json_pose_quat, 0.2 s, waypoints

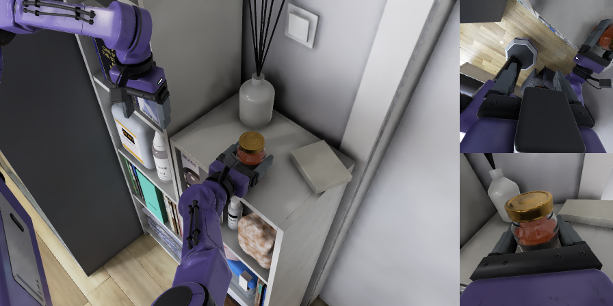R 653 36 48, 89 44 -14, 44 -90 0, 75. L 440 135 192, 0 0 -100, 64 -77 0, 78. Camera 311 -474 772, 31 57 -76, 88 -48 0
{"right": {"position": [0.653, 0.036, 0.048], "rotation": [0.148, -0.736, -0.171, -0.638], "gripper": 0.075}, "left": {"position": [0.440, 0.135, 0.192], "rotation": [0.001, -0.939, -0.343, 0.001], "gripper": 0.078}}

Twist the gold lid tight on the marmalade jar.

{"right": {"position": [0.653, 0.036, 0.070], "rotation": [0.149, -0.738, -0.171, -0.636], "gripper": 0.065}, "left": {"position": [0.440, 0.136, 0.193], "rotation": [0.000, -0.939, -0.343, -0.001]}}
